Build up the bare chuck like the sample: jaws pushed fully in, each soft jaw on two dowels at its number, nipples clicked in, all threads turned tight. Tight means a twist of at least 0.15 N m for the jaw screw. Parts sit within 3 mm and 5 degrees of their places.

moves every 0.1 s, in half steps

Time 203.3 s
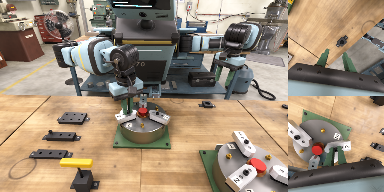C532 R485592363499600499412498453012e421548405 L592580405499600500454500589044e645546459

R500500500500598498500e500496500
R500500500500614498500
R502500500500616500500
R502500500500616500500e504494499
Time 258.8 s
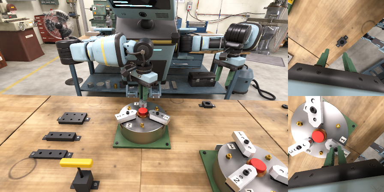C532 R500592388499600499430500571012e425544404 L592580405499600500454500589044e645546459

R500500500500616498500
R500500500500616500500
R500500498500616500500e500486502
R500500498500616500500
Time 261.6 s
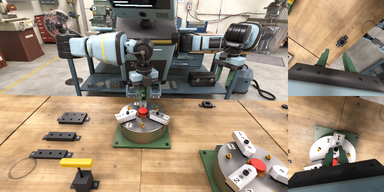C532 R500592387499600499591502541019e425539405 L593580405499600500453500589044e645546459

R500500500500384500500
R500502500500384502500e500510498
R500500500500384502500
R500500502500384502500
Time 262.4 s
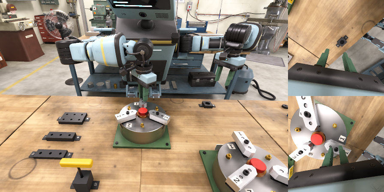C532 R500592388499600499433500574019e425544404 L593580405499600500454500589044e645546459

R500500500500384502500
R500500500500384502500
R500500500500384500500e498508500
R500500500500384500500
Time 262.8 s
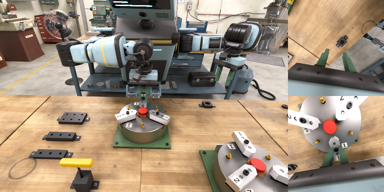C532 R500592388499600499400499495019e425546404 L592580405499600500454500589044e645546459

R500500500500384500500
R500502500500384500500e504504499
R500500500500392500500
R500500500500432500500
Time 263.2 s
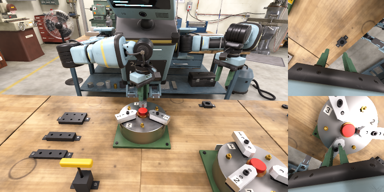C532 R500592388499600499435499424019e425547404 L593580405499600500454500589044e645546459

R500502500500476500481
hold
hold
hold
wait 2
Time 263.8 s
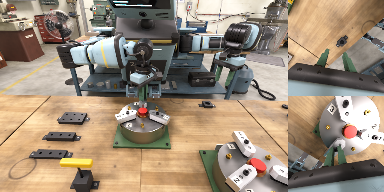C532 R500592388499600499439499421012e425548404 L593580405499600500454500589044e645546459

R500500500500550500500
R500500500500600500500e502490500
R500500500500616500500
R500500500500616500500
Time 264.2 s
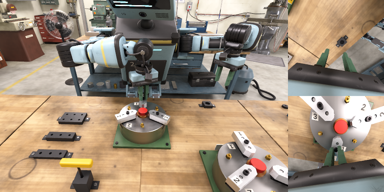C532 R500592388499600499405499469012e425547404 L593580405499600500454500589044e645546459

R500498500500616500500e498490502
R500498500500616500500
R500498500500618500500
R500498500500618500500e498490502
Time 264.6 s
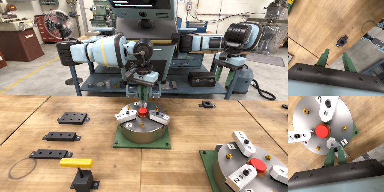C532 R500592388499600499416499555012e425545404 L592580405499600500454500589044e645546459

R500498500498616500500
R500498500498616500500e500486502
R500498498500616498500
R500498498500616498500e498490502
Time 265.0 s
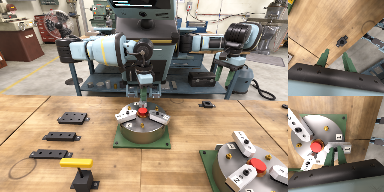C532 R500592388499600500490500599012e425543404 L592580405499600500454500589044e645545459

R500498498498618500500
R500498498498618500500e502484500
R500498498500616500500
R500498498500616500500e499482504
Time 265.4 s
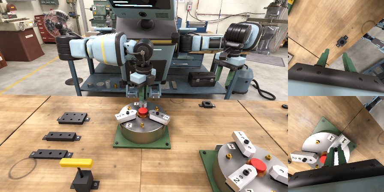C532 R500592388499600500571501570012e425541405 L593580405499600500454500589044e645546459

R500498498498616500500
R500498498498616500500
R500498498498618500500e497486504
R500498498500618500500
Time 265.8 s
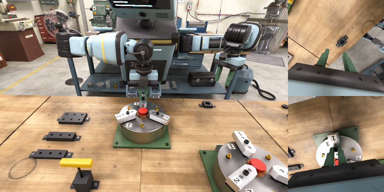C532 R500592388498600500599501489012e425538405 L592580405499600500454500589044e645546459

R500498498500616500500e499484504
R500498498498608500500
R500498498498568500500
R500498500500524498500
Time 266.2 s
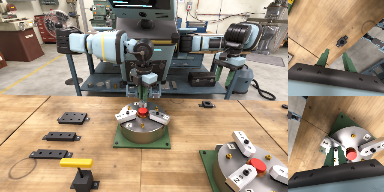C532 R500592388498600500567501425012e425535406 L592580405499600500454500589044e645546459

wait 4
R502496500
hold
hold
R502496498498550500500e506484503
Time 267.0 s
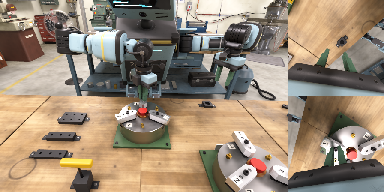C532 R500592388499600500566501424012e425535406 L592580405499600500454500589044e645546459

R503496496498592500500
R503496496500566500500
R503498496500524498500
hold
